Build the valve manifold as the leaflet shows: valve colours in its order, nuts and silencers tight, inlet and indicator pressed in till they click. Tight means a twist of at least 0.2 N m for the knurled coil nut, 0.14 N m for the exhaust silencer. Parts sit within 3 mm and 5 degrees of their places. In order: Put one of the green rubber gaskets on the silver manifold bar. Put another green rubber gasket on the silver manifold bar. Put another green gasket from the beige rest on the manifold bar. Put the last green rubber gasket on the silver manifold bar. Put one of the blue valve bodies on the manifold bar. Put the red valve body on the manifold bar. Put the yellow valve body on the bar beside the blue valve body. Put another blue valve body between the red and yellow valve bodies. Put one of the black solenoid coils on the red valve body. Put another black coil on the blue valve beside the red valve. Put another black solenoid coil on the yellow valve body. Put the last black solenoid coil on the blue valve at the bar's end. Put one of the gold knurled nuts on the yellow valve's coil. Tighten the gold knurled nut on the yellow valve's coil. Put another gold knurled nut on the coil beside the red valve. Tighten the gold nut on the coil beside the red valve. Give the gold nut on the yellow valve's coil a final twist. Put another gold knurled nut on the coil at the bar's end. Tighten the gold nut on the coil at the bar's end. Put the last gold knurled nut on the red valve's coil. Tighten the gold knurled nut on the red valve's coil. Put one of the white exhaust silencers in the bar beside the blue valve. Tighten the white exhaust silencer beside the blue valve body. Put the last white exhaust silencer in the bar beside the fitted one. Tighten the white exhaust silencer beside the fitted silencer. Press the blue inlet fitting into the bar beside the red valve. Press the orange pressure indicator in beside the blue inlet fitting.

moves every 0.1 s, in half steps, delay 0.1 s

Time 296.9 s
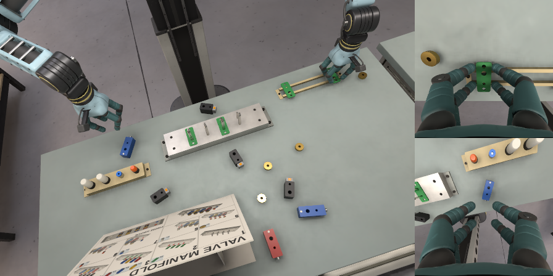C563 R408650337500600500400500494028t518478631i519522631m481521631r481478631e346593383 L589687391500600500404500473022t519518631i519480631m481480631r481520631e579588453

Lt500493498i500509497m500510497r500490497
hold
hold
L500502502t500496499
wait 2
L498494500
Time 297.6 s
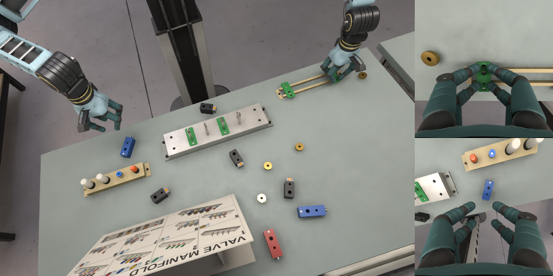C563 R408650337500600500400500494028t518478631i519522631m481521631r481478631e346593383 L589687391500600500404500473010t519513630i519486630m481487630r481513630e579588453

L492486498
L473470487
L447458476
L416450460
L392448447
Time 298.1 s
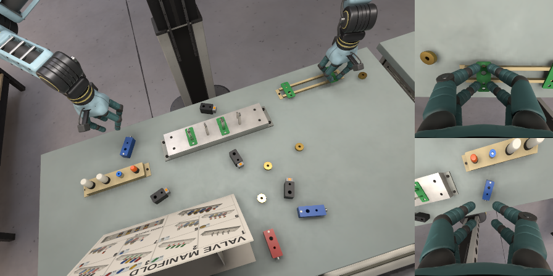C563 R408650337499600500400499494028t518478631i519522631m481521631r481478631e346593383 L584682388500600500404500473010t519513630i519486630m481487630r481513630e579587454

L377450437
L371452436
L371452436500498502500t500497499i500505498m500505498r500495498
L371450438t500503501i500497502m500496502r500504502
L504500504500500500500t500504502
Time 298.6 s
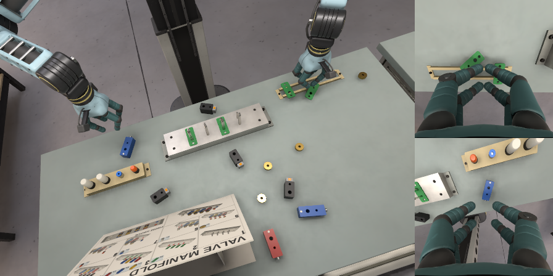C563 R408650337499600500400499494028t518478631i519522631m481521631r481478631e347593383 L558672375500600500404500472001t519509629i519491628m481492629r481508629e578588445

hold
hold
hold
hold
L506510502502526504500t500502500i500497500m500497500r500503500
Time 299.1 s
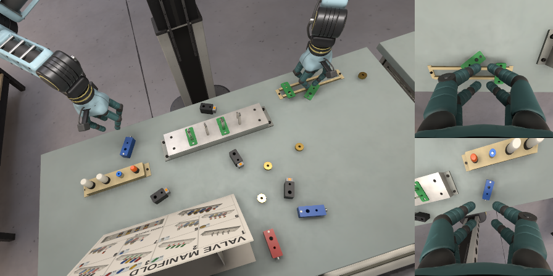C563 R408650337499600500400499494028t518478631i519522631m481521631r481478631e346593383 L562673377500600500404500473009t519513631i519487631m481487631r481513631e578588445

L514520501506550506500t500512500i500487500m500487500r500513500
L522528505508570510500i500488500m500488500r500512500
L528530505508574510500
L528530505507576512500
L526528503507576512500
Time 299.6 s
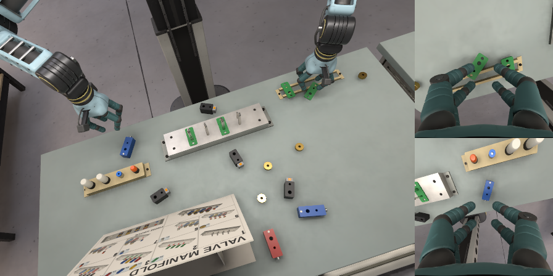C563 R408650337500600500400500494028t518478631i519522631m481521631r481478631e346593383 L565678377496600505401495511033t519525631i519476631m481476631r481524631e577590443

L524528503507576512500
L522526503508572510500
L516520503504552506500
L508510502502528504500
L502502502
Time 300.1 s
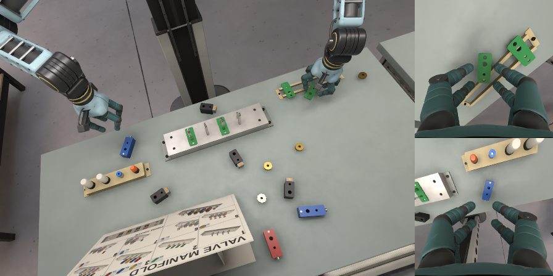C563 R408650337500600500400500494028t518478631i519522631m481521631r481478631e346593383 L570683377493599514419486556034t519525631i519475631m481475631r481525631e575593438

hold
hold
L498498502500500498500
L496502502
L494508502500500496500
L492510500500500496500
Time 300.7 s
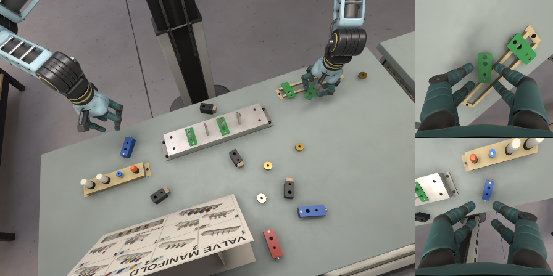C563 R408650337500600500400500494028t518478631i519522631m481521631r481478631e346593383 L570684377493599514420486558034t519525631i519475631m481475631r481525631e575593438

L492512500502500496500
L494512502
L496514504
L498514504500500498500
L498514504
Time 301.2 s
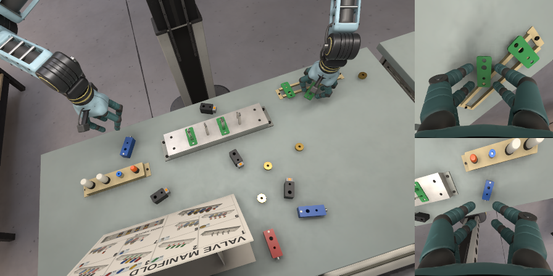C563 R408650337500600500400500494028t518478631i519522631m481521631r481478631e346593383 L569686377495599515420487558034t519525631i519475631m481475631r481525631e574595436

L500512504
L500512504
hold
L500498502
L498498502i500499501
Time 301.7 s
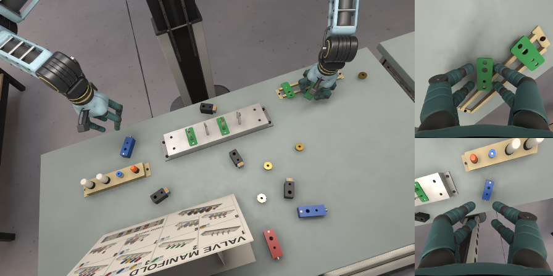C563 R408650337500600500400500494028t518478631i519522631m481521631r481478631e346593383 L569689377496599514419488558033t519525631i519475630m481475631r481525631e573596436

hold
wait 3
Lt500497500i500502501m500502500r500498500
Lt500488500i500512500m500512500r500488500
Lt500497500i500502500m500502500r500498500
Lt500495498i500509497m500508498r500492498
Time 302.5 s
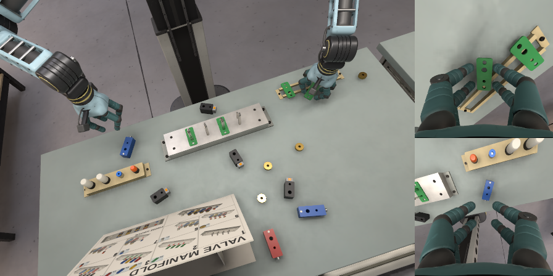C563 R408650337500600500400500494028t518478631i519522631m481521631r481478631e346593383 L569688377496599514419488558027t519521631i519477632m481478631r481522631e574595436

Lt500495498i500509497m500509497r500491497
L500500504
Li500505499
L500502504i500504499
hold
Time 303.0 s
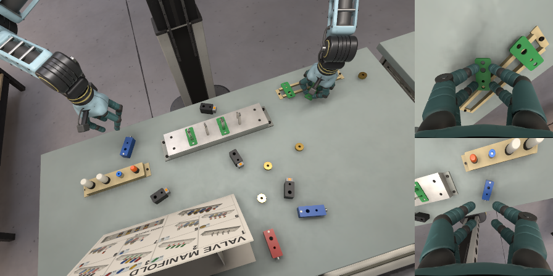C563 R408650337500600500400500494028t518478631i519522631m481521631r481478631e346593383 L569688377496599514420488558014t519515630i519485630m481482630r481517630e574595436

hold
L498492502
L492482500498498500500
L469460489496488500500t500497499i500505498m500507498r500493498
L441438479494476498500i500504499m500505499r500495499
L408422464492464498500t500498500
L512512507502506500500t500498500
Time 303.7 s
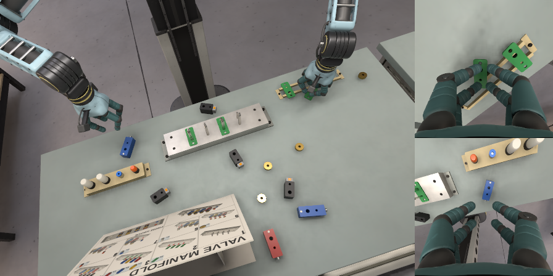C563 R408650337499600500400499494028t518478631i519522631m481521631r481478631e346593383 L565683376495599512416489554006t519512629i519489628m481489628r481511629e575594437

Li500502500m500502500r500498500
Lt500498500i500502500
Li500502500m500502500r500498500
Lt500498500i500502500m500502500r500498500
L502500504498500502500t500513502i500485503m500486503r500515503
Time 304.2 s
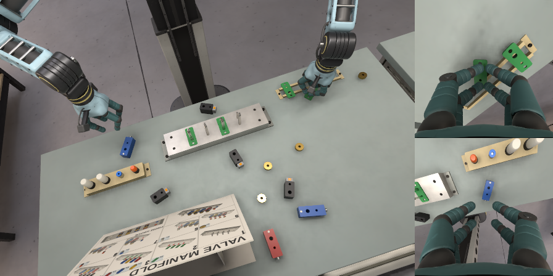C563 R408650337500600500400500494028t518478631i519522631m481521631r481478631e346593383 L566685376495599513418489555001t519510629i519492628m481492628r481508628e574594437

L510498508492498508500t500516502i500482503m500483503r500518503
L521500513487498515500
L529500517483498519500
L527502517483498519500m500496500r500503500
L519500511
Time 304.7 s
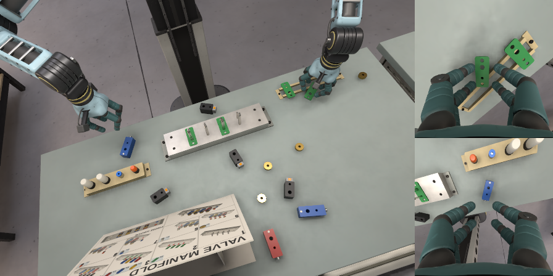C563 R408650337500600500400500494028t518478631i519522631m481521631r481478631e346593383 L569685378489599508418486556032t519525631i519476631m481477631r481524631e576594441

L508500506494498506500
hold
hold
hold
L498498502
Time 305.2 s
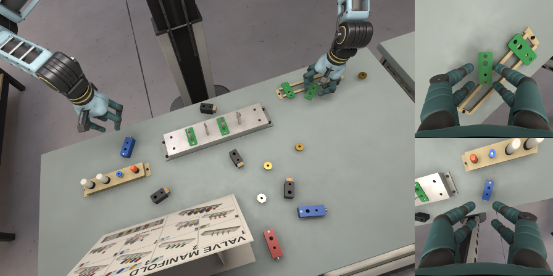C563 R408650337500600500400500494028t518478631i519522631m481521631r481478631e346593383 L571685379483598502418484555033t519525631i519475631m481475631r481525631e576593444

L494500500
L490502498502498498500
L490506498
L492510500
L494512502
L496514502
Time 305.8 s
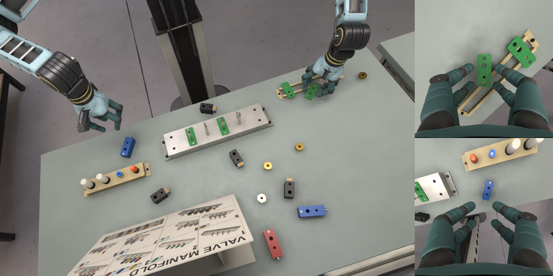C563 R408650337500600500400500494028t518478631i519522631m481521631r481478631e346593383 L570686378484599503418485555033t519525631i519475631m481475631r481525631e576594443

L496512502
L498510502
hold
hold
L498498502
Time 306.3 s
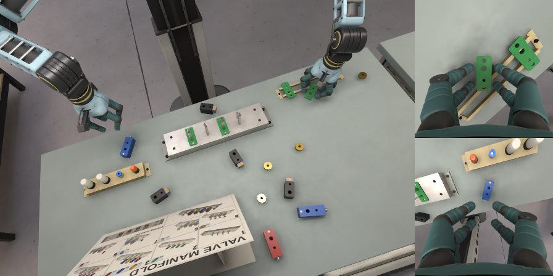C563 R408650337500600500400500494028t518478631i519522631m481521631r481478631e346593383 L569688378484599503418485554033t519525631i519475631m481475631r481525631e576595443

hold
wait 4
Lt500495500i500505500m500505500r500495500
hold
Lt500495500i500505500m500505500r500495500
Lt500495500i500505500m500505500r500495500
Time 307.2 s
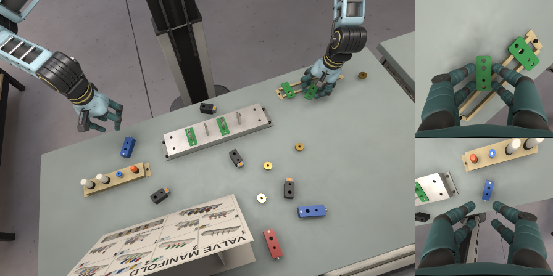C563 R408650337500600500400500494028t518478631i519522631m481521631r481478631e346593383 L569688378484599503418485554025t519521631i519479631m481478631r481521631e576595443

Lt500499499i500502499m500502499r500497499
Lt500497499i500506498m500507498r500493498
L500500502t500495498i500508497m500510496r500489496
Lm500510497
hold
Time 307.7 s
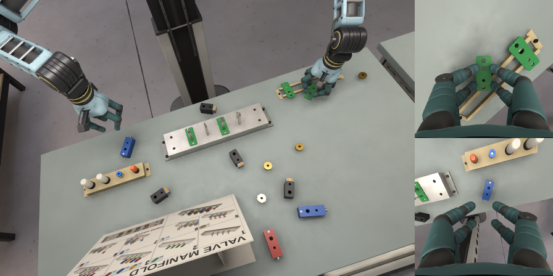C563 R408650337500600500400500494028t518478631i519522631m481521631r481478631e346593383 L569688378484599503418485554012t519515630i519487629m481480631r481520631e576595443

hold
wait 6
L500496502
L500492502
L500488502
L498482502t500504502i500493503m500503500r500498500
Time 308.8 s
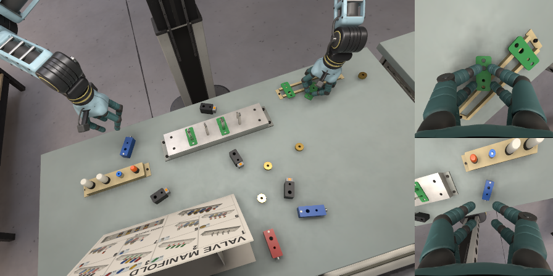C563 R408650337500600500400500494028t518478631i519522631m481521631r481478631e346593383 L569688378484599503418485554007t519513629i519490628m481480631r481519631e576595443

L498476502
L498502502m500504500
Lm500505500r500496500
Lt500501500m500506499
Lr500495499
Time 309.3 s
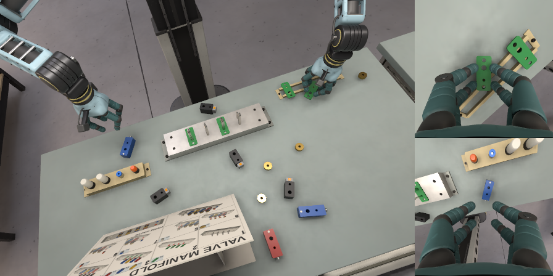C563 R408650337500600500400500494028t518478631i519522631m481521631r481478631e346593383 L569687379484599503418485554017t519517631i519483631m481480632r481520632e576594443

Lm500506499r500494499
Lm500507498
Lt500499500i500501500m500506499
Lt500496499i500506498m500510497r500490497
Lt500494497i500510496m500513495r500487495
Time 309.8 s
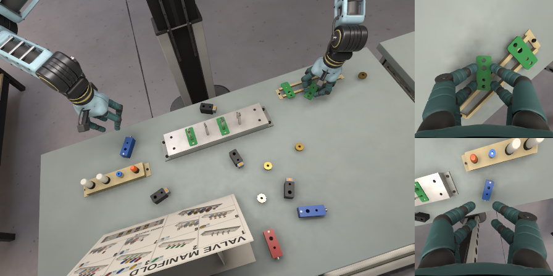C563 R408650337500600500400500494028t518478631i519522631m481521631r481478631e346593383 L569687379484599503418485554017t519517631i519483631m481480632r481520632e576594443

Lt500495498i500509497
hold
hold
L500500502t500499500r500490497
L500496500
L502492498
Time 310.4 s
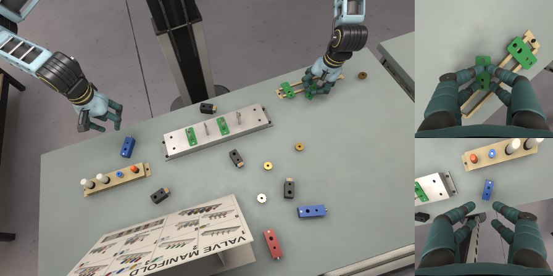C563 R408650337500600500400500494028t518478631i519522631m481521631r481478631e346593383 L569687379484599503418485554002t519511629i519493628m481485630r481517631e576594443

L504490490496500494500
L505490482494500490500
L505494474489500486500
L505498470489500484500
L507502470489500484500
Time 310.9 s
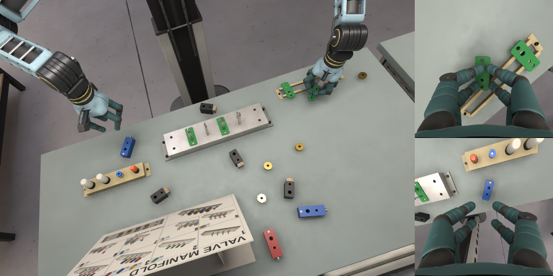C563 R408650337500600500400500494028t518478631i519522631m481521631r481478631e346593383 L570686376488599500417490555001t519511629i519493628m481484631r481516631e576594443

L507504474491500486500
L505510482
L502514490
L500516498
L500512500
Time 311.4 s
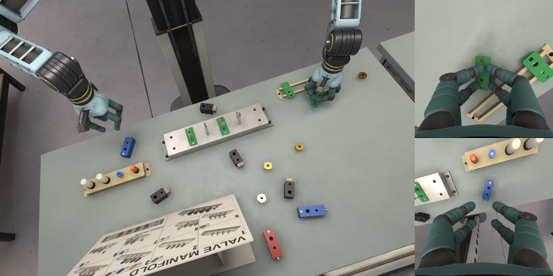C563 R408650337500600500400500494028t518478631i519522631m481521631r481478631e346593383 L572687370496600495417499555001t519511629i519493628m481484631r481516631e575595440

hold
hold
hold
Li500499500m500509497r500491497
Lt500505502i500493502m500503499r500497499
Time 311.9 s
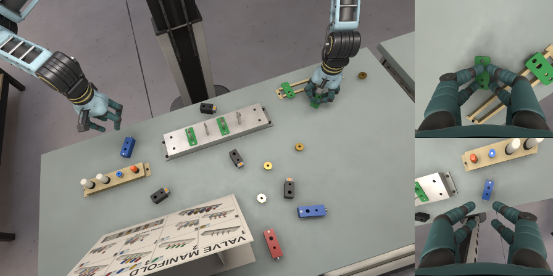C563 R408650337500600500400500494028t518478631i519522631m481521631r481478631e346593383 L572689370496600495417500555001t519511629i519493628m481484630r481516631e574596439

Lt500513502i500484503m500493500r500507500
Lt500517502i500481503m500488501r500511500
Li500485502m500488501r500511500
hold
Lm500497500
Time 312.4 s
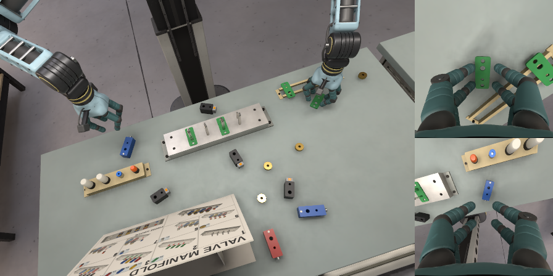C563 R408650337500600500400500494028t518478631i519522631m481521631r481478631e346593383 L572689370496600495417500555030t519525631i519478631m481477631r481523631e574596439

hold
hold
L498496502
L498492500502500498500
L496486492506504494500
L495484484510506492500
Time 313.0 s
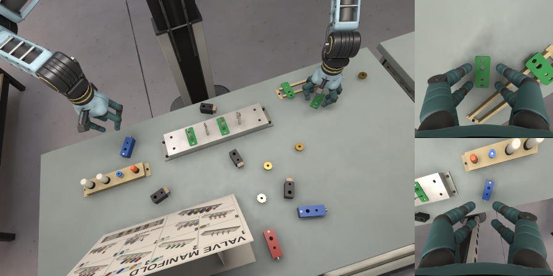C563 R408650337500600500400500494028t518478631i519522631m481521631r481478631e346593383 L572688370497600495417500555039t519528631i519472631m481472631r481528631e575596439

hold
L498492492
hold
hold
hold
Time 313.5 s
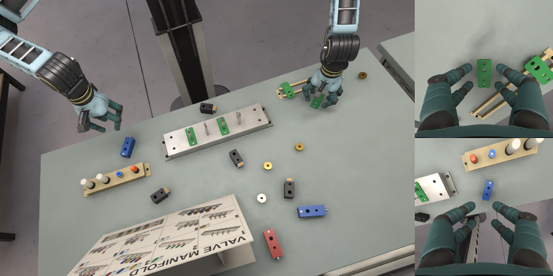C563 R408650337500600500400500494028t518478631i519522631m481521631r481478631e346593383 L571687367500600500418500557039t519528631i519472631m481472631r481528631e573596436

hold
hold
L498502502502500500500
L498508502
L498512504502498500500
L498514502
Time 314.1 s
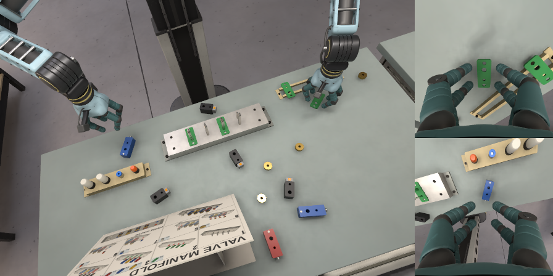C563 R408650337500600500400500494028t518478631i519522631m481521631r481478631e346593383 L571687368500600500418500557039t519528631i519472631m481472631r481528631e573596435

L500512502
L500512502
L500512502
hold
L498498502
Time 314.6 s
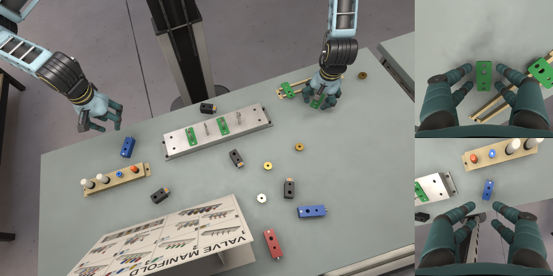C563 R408650337500600500400500494028t518478631i519522631m481521631r481478631e346593383 L571690368500600501418500557039t519528631i519473631m481472631r481528631e572597435

Li500499500
hold
hold
hold
hold
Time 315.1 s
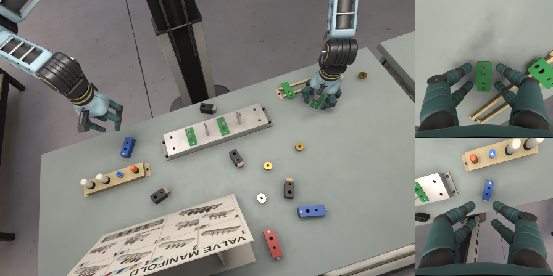C563 R408650337500600500400500494028t518478631i519522631m481521631r481478631e346593383 L571690368500600501418500557040t519528631i519472631m481472631r481528631e572597435

Lt500493500i500507500m500507500r500493500
Lt500488500i500512500m500512500r500488500
Lt500488500i500512500m500512500r500488500
Lt500497500i500503500m500502500r500497500
L500500502t500496499i500506498m500507498r500494498
Lt500496498i500508497m500508497r500493497
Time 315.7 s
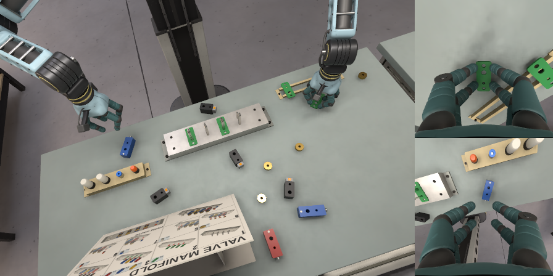C563 R408650337500600500400500494028t518478631i519522631m481521631r481478631e346593383 L571690368500600501418500557019t519517631i519482631m481482631r481518631e572597435

Lt500495498m500509497r500492497
Lt500496499i500506498r500495499
Li500504499
hold
hold
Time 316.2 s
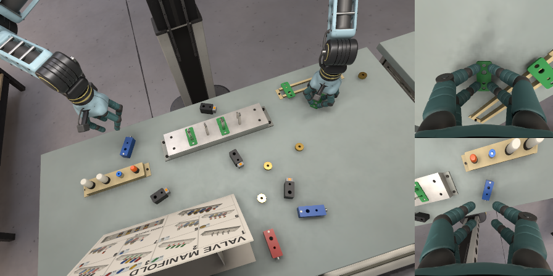C563 R408650337500600500400500494028t518478631i519522631m481521631r481478631e346593383 L571690368500600501418500557011t519514630i519487629m481487630r481514629e572597435

L500502502
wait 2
L498492502
L492484500500498500500
L470464493500488500500
L443448486500478500500
L411434476500466500500
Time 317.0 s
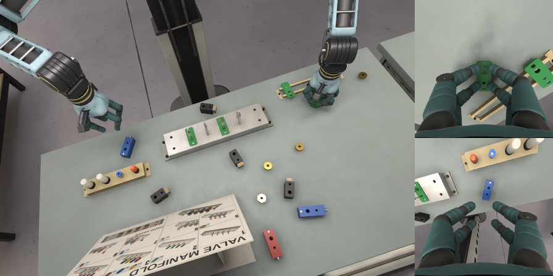C563 R408650337500600500400500494028t518478631i519522631m481521631r481478631e346593383 L571688367500600501417500556011t519514630i519487629m481487630r481514630e573596435

L387430469500458500500
L370430464500452500500
L368430462500448500500
L366430462500448500500
L366430462500448502500
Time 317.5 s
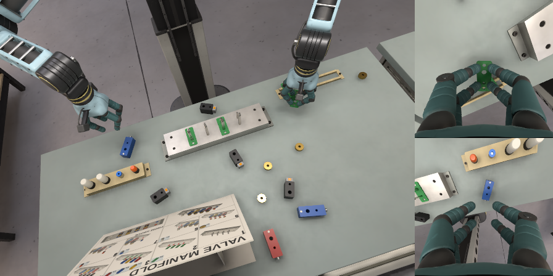C563 R408650337500600500400500494028t518478631i519522631m481521631r481478631e346593383 L547673361500600500404500528010t519514630i519487629m481487629r481514630e571594429

L364438464500448502500
L362448462500448502500
L362468462500450500500
L370484464500454500500
L397498473498464500500
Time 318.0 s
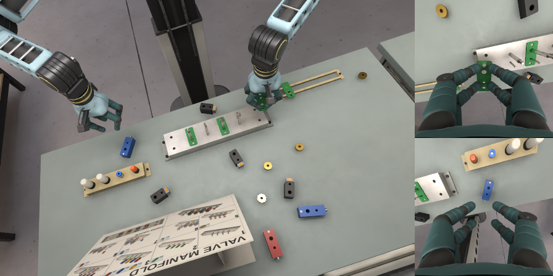C563 R408650337499600500400499494028t518478631i519522631m481521631r481478631e346593383 L518661352500600500401500490010t519514630i519487629m481487629r481514630e561595414

L429504483498474500500
L464504494
hold
L498500502
hold
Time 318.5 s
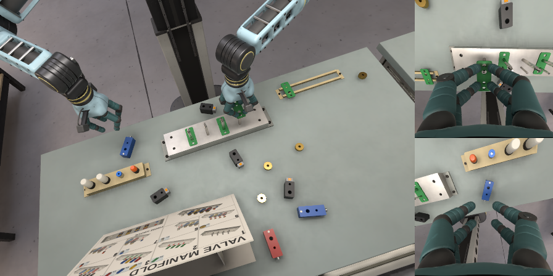C563 R407650337500600500400500494028t518478631i519522631m481521631r481478631e346593383 L503661348501600500404501472010t519514630i519487629m481487629r481514630e552598406

hold
hold
hold
L504498504
hold
hold
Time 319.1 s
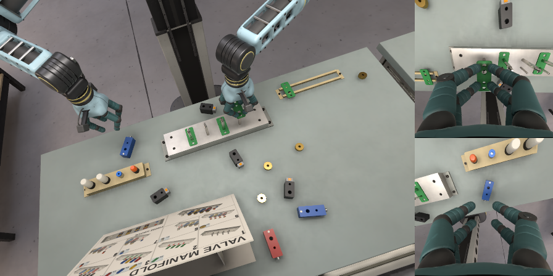C563 R408650337500600500400500494028t518478631i519522631m481521631r481478631e346593383 L503661348501600500404501472010t519514630i519487630m481487630r481514630e552598406

hold
L502500502
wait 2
L500500504500500502500
L500504504
L498508504502500502500
L500510502
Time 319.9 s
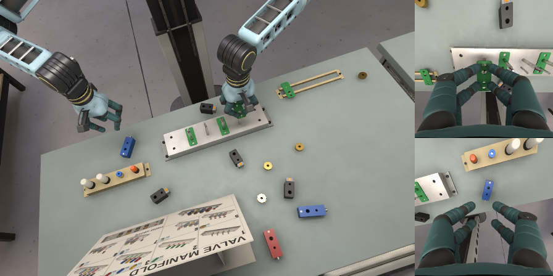C563 R408650337500600500400500494028t518478631i519522631m481521631r481478631e346593383 L503662348500600500404500472010t519514630i519487630m481487630r481514630e552598407

L500512502
L502514502
L500514504
L500514504
L500514504
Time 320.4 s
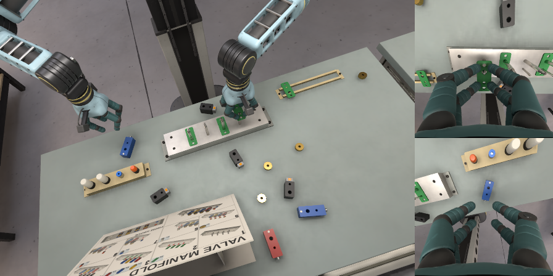C563 R408650337500600500400500494028t518478631i519522631m481521631r481478631e346593383 L503665348500600501404500472010t519514630i519487630m481487630r481514630e551599407

L502514502
L502514502
L502514502
L500514504
L500512504
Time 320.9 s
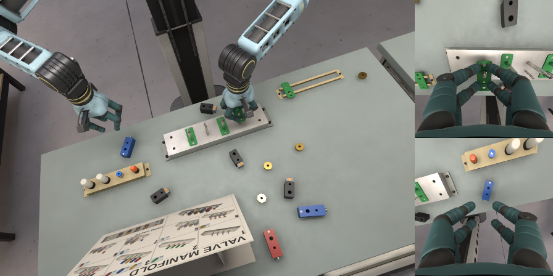C563 R408650337500600500400500494028t518478631i519522631m481521631r481478631e346593383 L503668348500600501404500472011t519514630i519487630m481487630r481514630e551600407

L500512504
L502514502
L502514502
L502514502
L500514504
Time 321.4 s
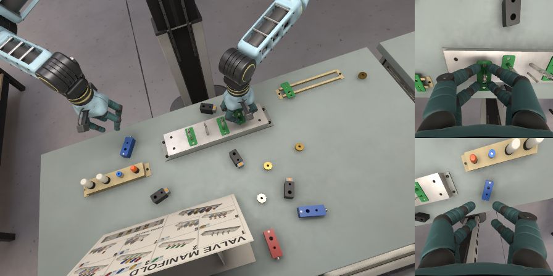C563 R408650337500600500400500494028t518478631i519522631m481521631r481478631e346593383 L503671348500600501404500472010t519514630i519487630m481487630r481514630e550601407

L500514504
L502514502
L502514502
L502514502
L500512504
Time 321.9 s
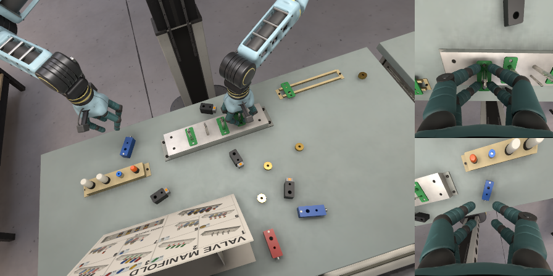C563 R408650337500600500400500494028t518478631i519522631m481521631r481478631e346593383 L503674348500600501404500472011t519514630i519487630m481487630r481514630e549602407

L500512504
L500514504
L502514502
L502514502
L502514502
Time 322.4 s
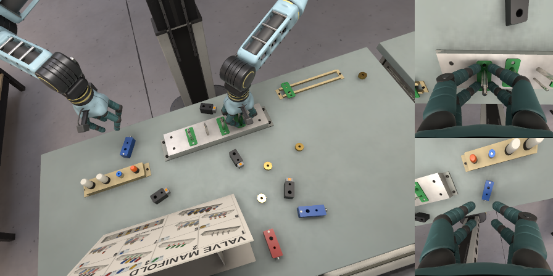C563 R408650337500600500400500494028t518478631i519522631m481521631r481478631e346593383 L503677348500600501404500472011t519514630i519487630m481487630r481514630e548604407

L500514502
L500514502
L500512504
L502512504
hold
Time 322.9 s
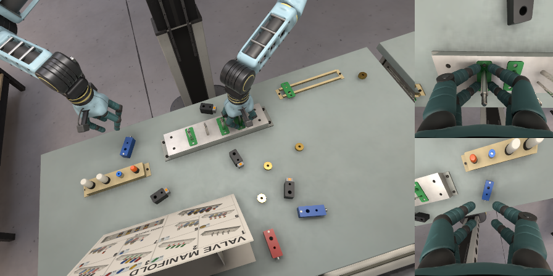C563 R408650337500600500400500494028t518478631i519522631m481521631r481478631e346593383 L503680348499600501404500472011t519514630i519487630m481487630r481514630e547605407

hold
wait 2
Lt500499500i500502499m500503499r500497499
L502500502t500503500i500497500m500498500r500502500
L502490502t500507501i500493501m500493501r500507501
L502472502t500508501i500491501m500491501r500508501
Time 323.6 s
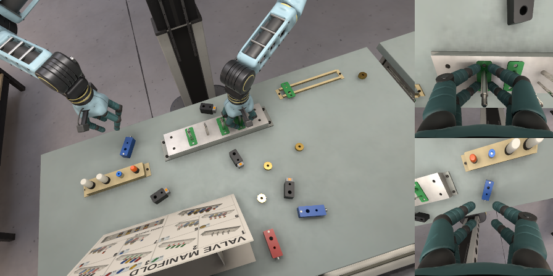C563 R408650337500600500400500494028t518478631i519522631m481521631r481478631e346593383 L503681348499600501404500472011t519514630i519487629m481487630r481514630e547605407

L502442502t500507501i500493501m500493501r500507501
L500416504t500503501i500496501
L500398504
L504396506
L517414513
